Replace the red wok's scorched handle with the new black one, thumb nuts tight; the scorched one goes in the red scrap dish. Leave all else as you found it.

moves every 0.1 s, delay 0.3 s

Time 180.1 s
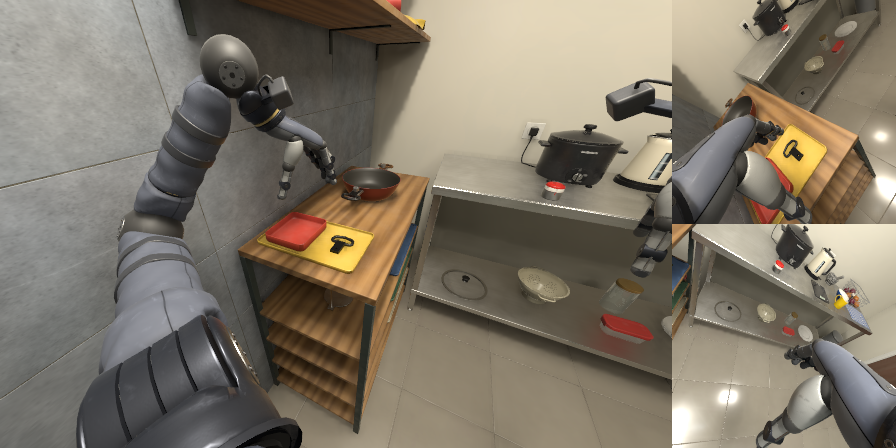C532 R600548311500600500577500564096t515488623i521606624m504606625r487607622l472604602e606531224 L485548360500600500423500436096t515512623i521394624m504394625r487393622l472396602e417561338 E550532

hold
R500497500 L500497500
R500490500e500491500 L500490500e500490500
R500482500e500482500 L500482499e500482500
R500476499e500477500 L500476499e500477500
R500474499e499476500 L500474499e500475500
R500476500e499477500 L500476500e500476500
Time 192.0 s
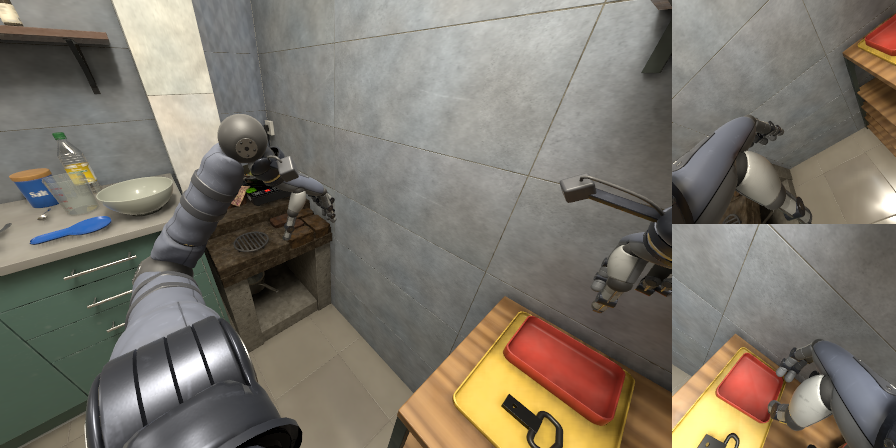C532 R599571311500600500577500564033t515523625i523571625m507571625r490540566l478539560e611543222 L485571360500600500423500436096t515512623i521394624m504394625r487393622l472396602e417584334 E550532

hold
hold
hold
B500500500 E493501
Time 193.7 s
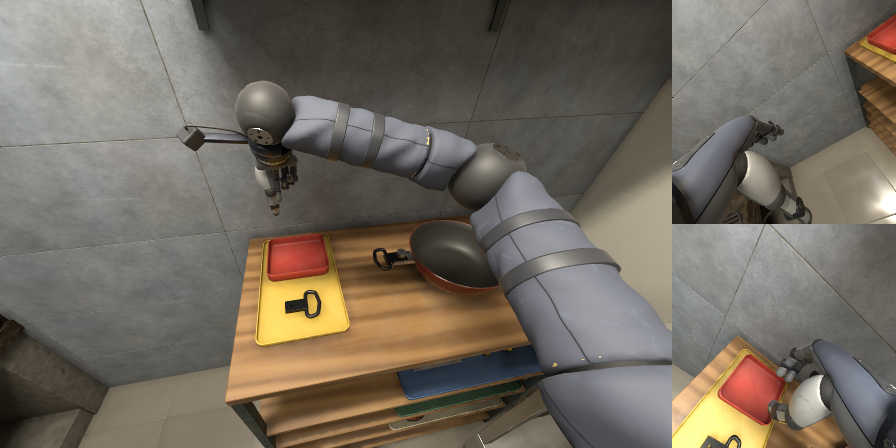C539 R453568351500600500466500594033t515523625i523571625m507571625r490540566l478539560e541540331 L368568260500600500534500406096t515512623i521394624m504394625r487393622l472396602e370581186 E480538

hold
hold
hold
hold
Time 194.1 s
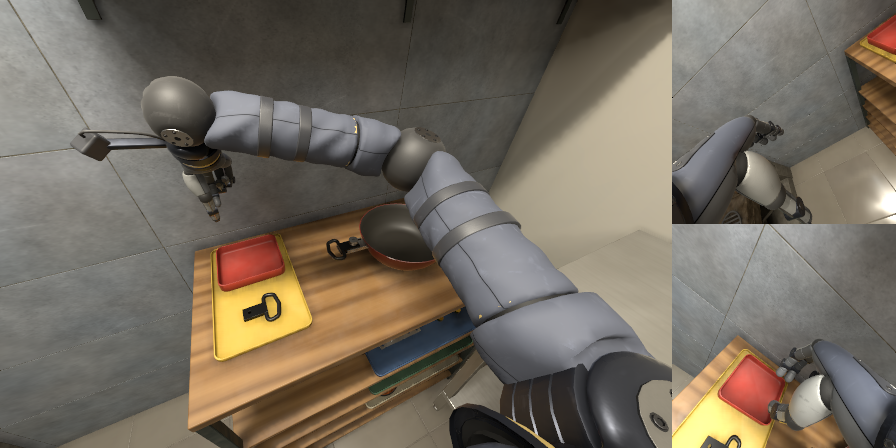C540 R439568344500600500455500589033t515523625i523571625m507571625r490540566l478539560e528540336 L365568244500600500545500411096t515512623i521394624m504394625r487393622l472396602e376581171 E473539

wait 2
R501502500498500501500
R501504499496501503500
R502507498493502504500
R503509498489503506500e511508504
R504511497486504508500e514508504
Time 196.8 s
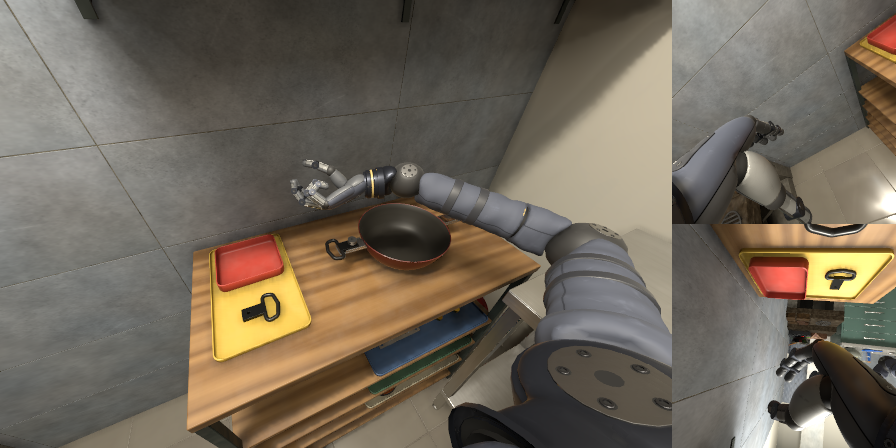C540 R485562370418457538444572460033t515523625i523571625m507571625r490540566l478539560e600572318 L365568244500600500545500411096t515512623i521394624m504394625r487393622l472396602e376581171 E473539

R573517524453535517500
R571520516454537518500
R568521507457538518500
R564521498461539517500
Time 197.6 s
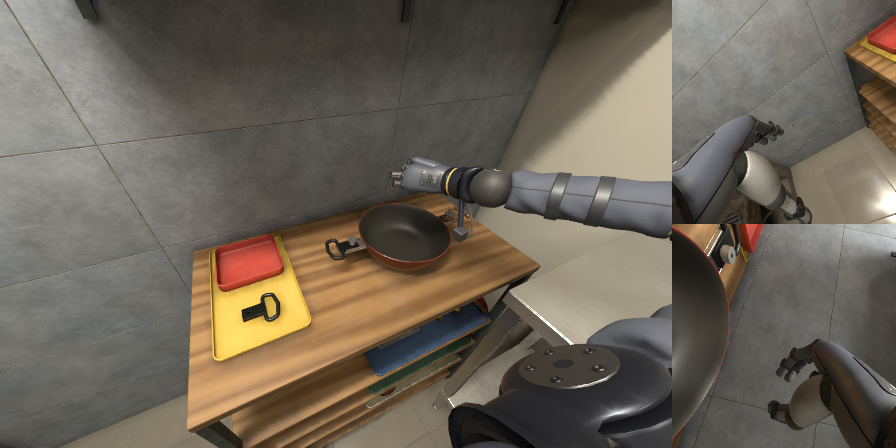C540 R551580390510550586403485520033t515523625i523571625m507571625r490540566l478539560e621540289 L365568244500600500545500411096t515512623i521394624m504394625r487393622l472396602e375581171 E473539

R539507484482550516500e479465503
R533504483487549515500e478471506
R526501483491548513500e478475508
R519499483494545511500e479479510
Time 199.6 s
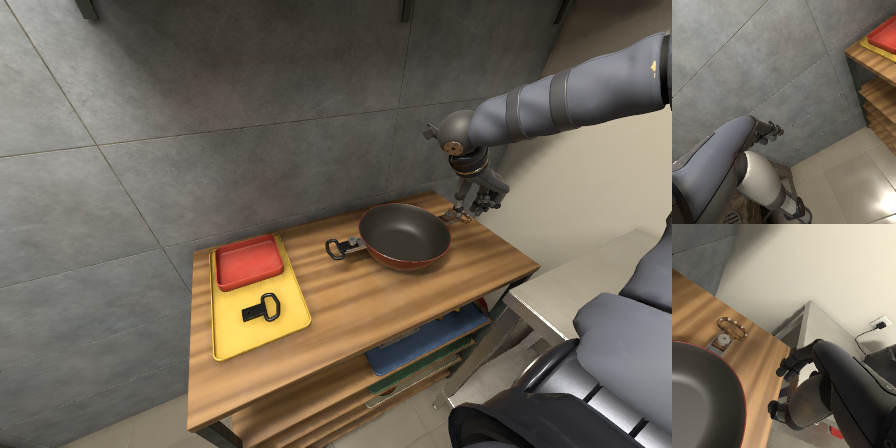C540 R576584364501600498596499529033t515523625i523571625m507571625r490540566l478539560e590498297 L365568244500600500545500411096t515512623i521394624m504394625r487393622l472396602e376581171 E473539

hold
hold
R504505514500505500500e505514514
R509510529500510500500e507528528
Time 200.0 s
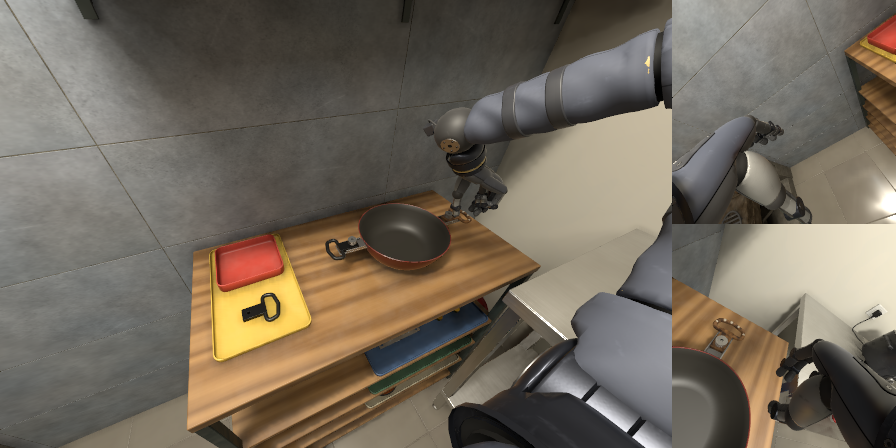C540 R575583364500600500597500523033t515523625i523571625m507571625r490540566l478539560e589498297 L365568244500600500545500411096t515512623i521394624m504394625r487393622l472396602e376581171 E473539

R513515540500513500500e499530535
R514516545500515500500e485525537
R513515545500516500500
R512515543501516500500
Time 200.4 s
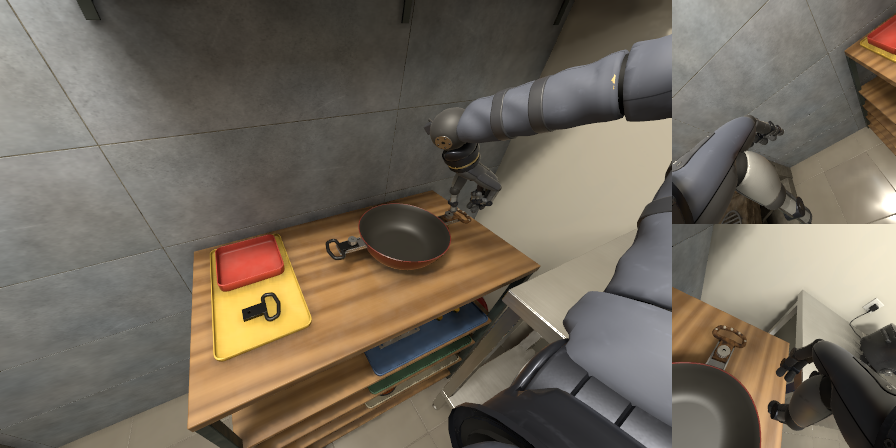C540 R579587375500600500599500510033t515523625i523571625m507571625r490540566l478539560e590507307 L365568244500600500545500411096t515512623i521394624m504394625r487393622l472396602e376581171 E473539

R510520536501515500500
R508526527501514500500
R504526515501511500500
R501521505501508500500
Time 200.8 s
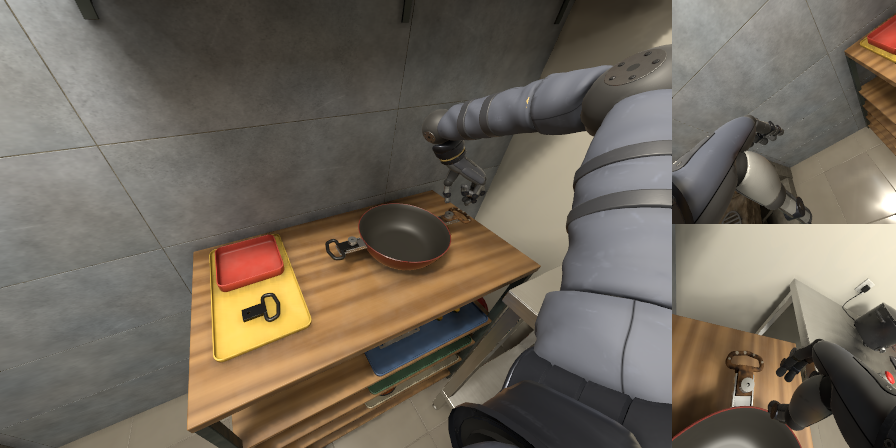C540 R584595393500600499599500485033t515523625i523571625m507571625r490540566l478539560e579518323 L365568244500600500545500411096t515512623i521394624m504394625r487393622l472396602e376581171 E473539

R500511500
hold
hold
hold
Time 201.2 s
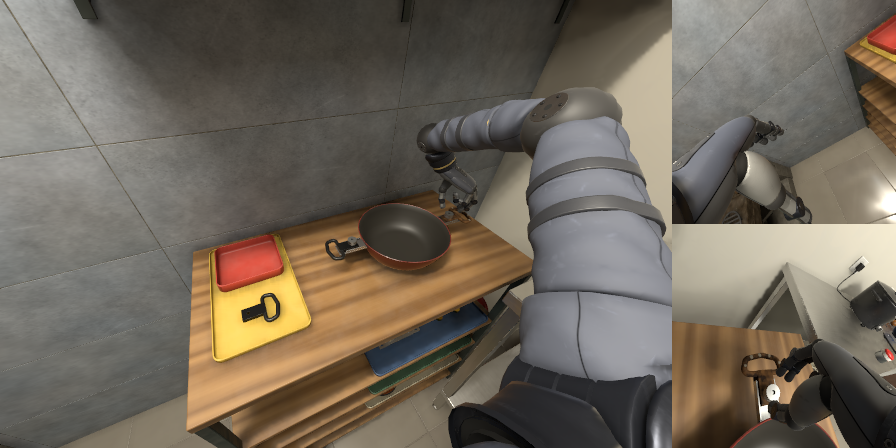C540 R585604396500600500596500473033t515523625i523571625m507571625r490540566l478539560e574526329 L365568244500600500545500411096t515512623i521394624m504394625r487393622l472396602e376581171 E473539

R500506500
R500511500
R500513500
R500511500
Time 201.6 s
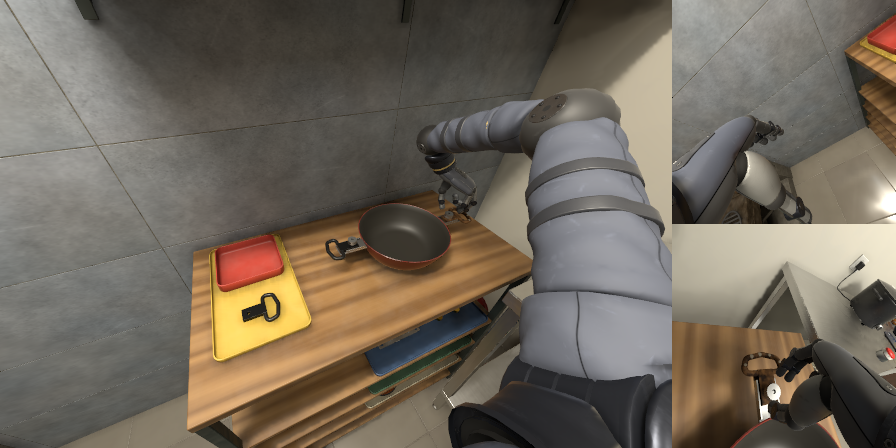C540 R585605397500600500596500473033t515523625i523571625m507571625r490540566l478539560e574527329 L365568244500600500545500411096t515512623i521394624m504394625r487393622l472396602e376581171 E473539

R500507500
hold
hold
Rt500505500i500497500m500496500
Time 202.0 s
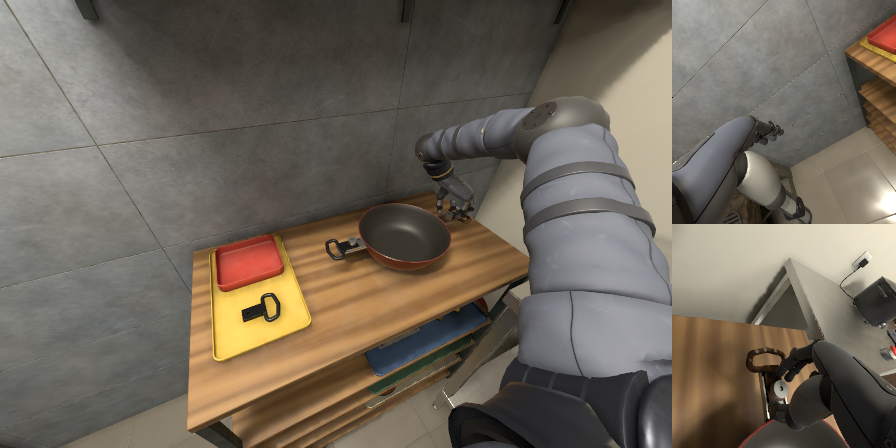C540 R585609397500600500596500473033t515523625i523571625m507571625r490540566l478539560e573529330 L365568244500600500545500411096t515512623i521394624m504394625r487393622l472396602e376581171 E473539

Rt500506500i500491500m500495500
Ri500496500
Rt500505500i500495500m500495500
Rt500504500i500497500m500495500
Rt500501500i500499500m500499500
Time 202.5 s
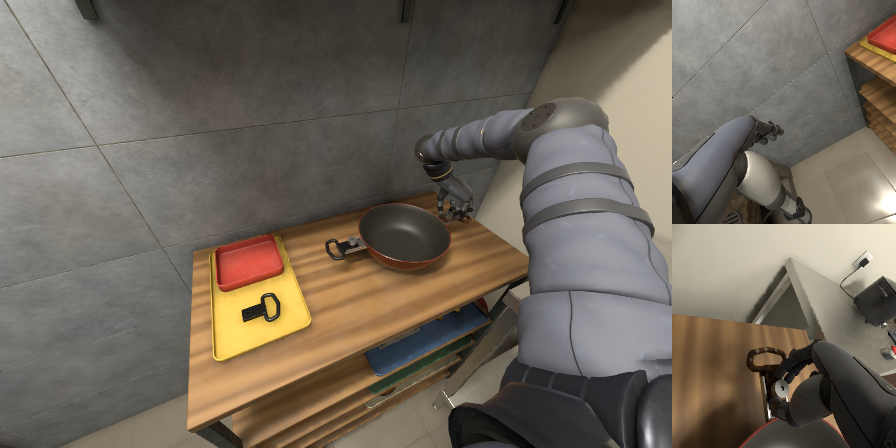C540 R585609397500600500596500473023t515528625i523565625m507567625r490540566l478539560e573529330 L365568244500600500545500411096t515512623i521394624m504394625r487393622l472396602e376581171 E473539

Rt501511497i500496499m499496498r500500498l501500499
Rt502521493i499491497m499491496r500500497l501500497
R500500500500499500500t503527489i498488495m499488494
R500500499500491500500i498488496r500500497l501500497
R500499499500482500500t502526490i498487496m500487495r500500497l501500497
R501499499500478500500i498487496
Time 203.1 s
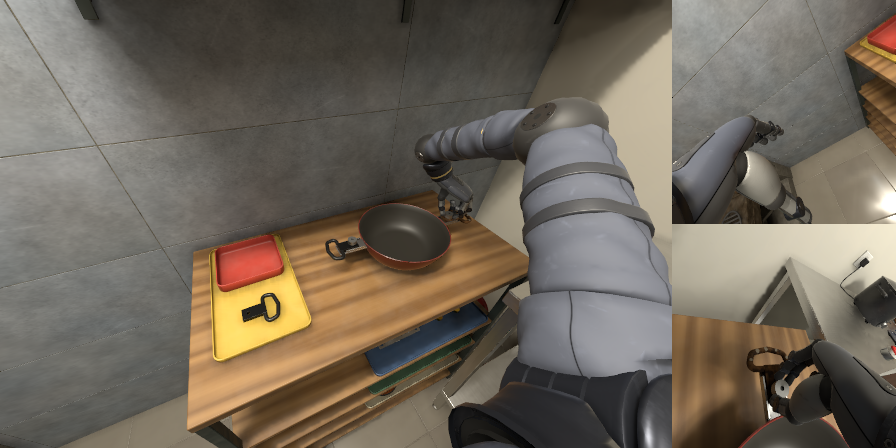C540 R585609397500600500596500473017t515532624i524563625m506564625r490540565l479539559e573529330 L365568244500600500545500411096t515512623i521394624m504394625r487393622l472396602e376581171 E473539

R501499499500477500500t500522492i498488496m500488496r500500497l500500498
R500500500500477500500t499517494i499492497m500492497r500500497l500500498
R500500500500479500500t498514495i499493498m500493497l500500498
R500500500500487500500t498513496i499494499m501494498r500501498l500501498
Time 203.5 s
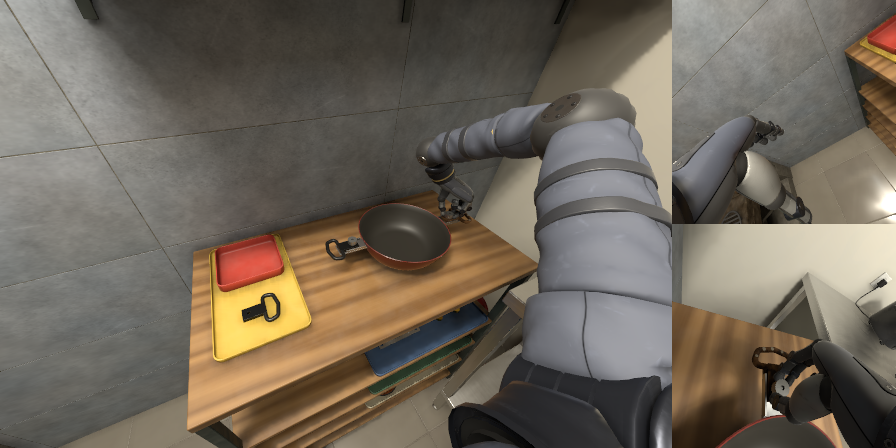C540 R585609397500600500600500500015t517532624i524561625m506563625r490540561l479539555e579524326 L365568244500600500545500411096t515512623i521394624m504394625r487393622l472396602e376581171 E473539

Rt498512497i499495499
Rt499512496r500501499l500501499
Rr499501499l500501499
R500500500500497500500t499510497i499496498m500495498
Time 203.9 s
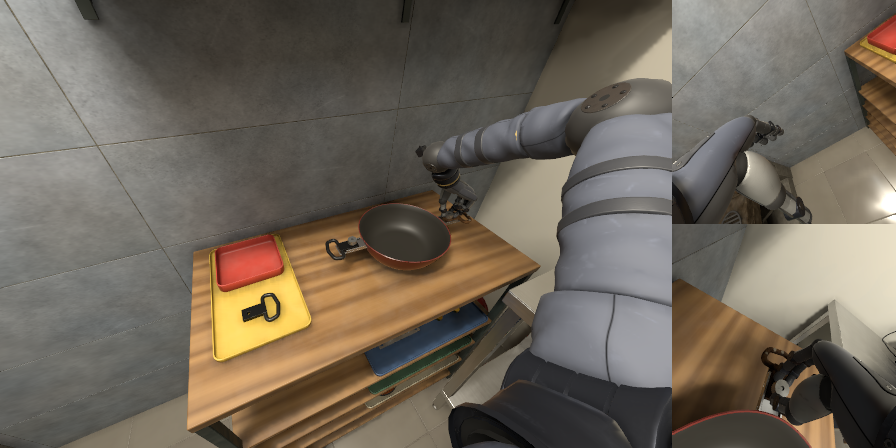C540 R585609397500600500597500525016t516532624i524562625m506564625r491540558l479540552e584523323 L365568244500600500545500411096t515512623i521394624m504394625r487393622l472396602e376581171 E473539

R501500500500478500500r499501499l500501499e515494487
R501500499500458500500t499511497r500501499
R500499499500449500500t500513496m499494498r500502499
R500500499500449501500t500514496i499495499e543509468
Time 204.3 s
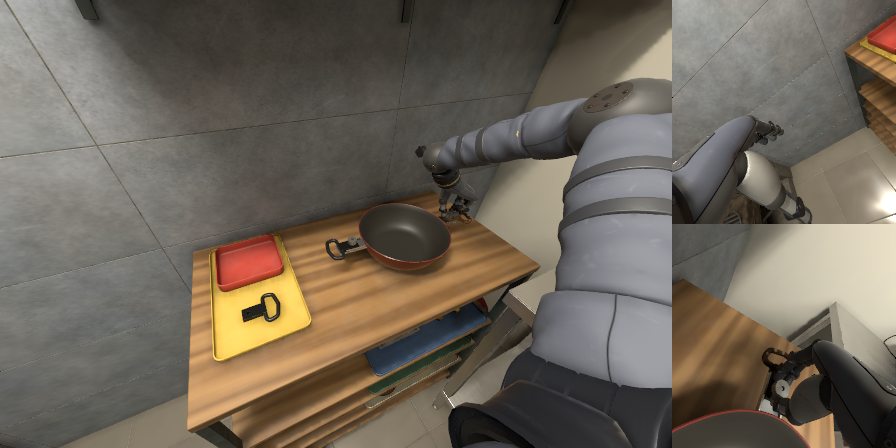C540 R585609397500600500595500531016t515531624i524561625m507564625r490541557l478541551e587521320 L365568244500600500545500411096t515512623i521394624m504394625r487393622l472396602e376581171 E473539

R500500499500454500500t500516495i499494498m499492497
R500500500501459500500i499493498m500492497e526511478
R500500500501463500500
R500500500500466500500
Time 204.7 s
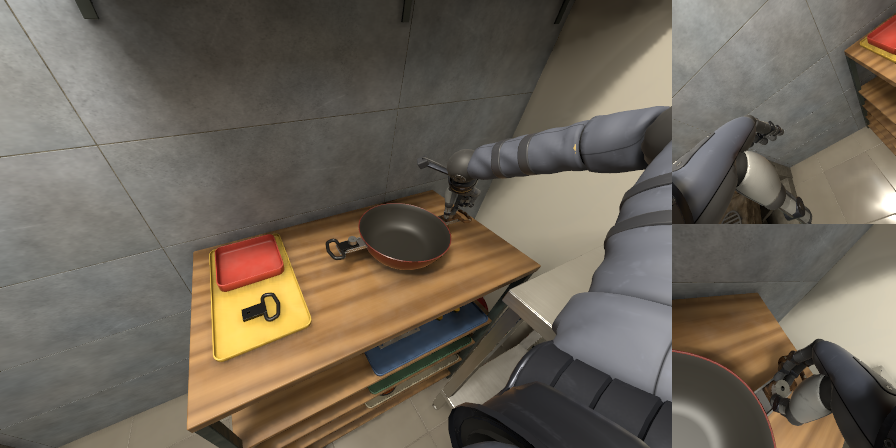C540 R585609396500600499549501587016t516532624i524562625m506564625r490543556l478542551e603524308 L365568244500600500545500411096t515512623i521394624m504394625r487393622l472396602e375581171 E473539

R501500501500469500500t499512496i499496499m500493497e518525489
R501500501500470500500t499511497i499497499m500494498
R500500500500470500500t499512497i499496499
R500500500500470500500t499514495i499495498m500493497e509537498
